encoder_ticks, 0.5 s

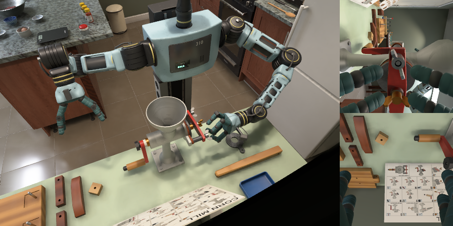R joints 116 122 -73 125 100 -100 -86, 300 -489 292, 50 0 -87, 0 100 0, 112, tips 19 -66 131, 19 66 131, -19 66 131, -19 -66 131. L joints 68 41 -92 103 3 29 -117, 428 -81 168, -1 -100 0, 0 0 100, 28, tips 19 22 109, 19 -22 109, -19 -21 109, -19 22 109. Torso joints 702. Base. Camera 828 -359 832, -62 21 -76, 38 92 -5
3364,3436,1221,3473,3183,914,1071,112,19,-66,131,19,66,131,-19,66,131,-19,-66,131,2816,2515,999,3216,2083,2380,721,28,19,22,109,19,-22,109,-19,-21,109,-19,22,109,702,0,0,2048

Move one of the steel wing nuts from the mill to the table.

3363,3437,1220,3473,3182,915,1071,112,19,-66,131,19,66,131,-19,66,131,-19,-66,131,2811,2481,1006,3202,2071,2359,713,28,19,22,109,19,-22,109,-19,-22,109,-19,22,109,703,0,0,2048
